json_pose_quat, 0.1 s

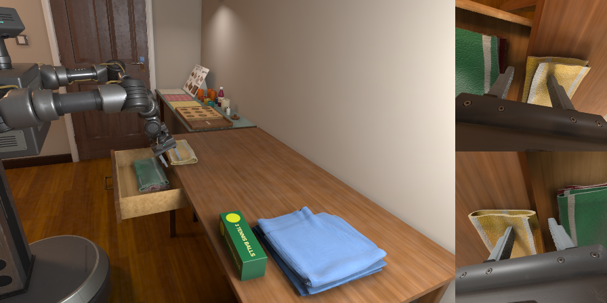R 627 -54 768, 41 -1 -91, -91 3 -41, 60. L 634 142 768, 41 -1 -91, 91 -3 41, 60. Base. Camera 343 -1202 1353, 41 81 -41, 90 -43 6
{"right": {"position": [0.627, -0.054, 0.768], "rotation": [0.145, -0.680, 0.704, -0.148], "gripper": 0.060}, "left": {"position": [0.634, 0.142, 0.768], "rotation": [0.149, 0.704, 0.679, 0.145], "gripper": 0.060}, "base": [0.000, 0.000, 0.000]}

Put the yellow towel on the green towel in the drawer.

{"right": {"position": [0.624, -0.054, 0.763], "rotation": [0.172, -0.674, 0.697, -0.177]}, "left": {"position": [0.631, 0.142, 0.764], "rotation": [0.178, 0.697, 0.673, 0.172]}}
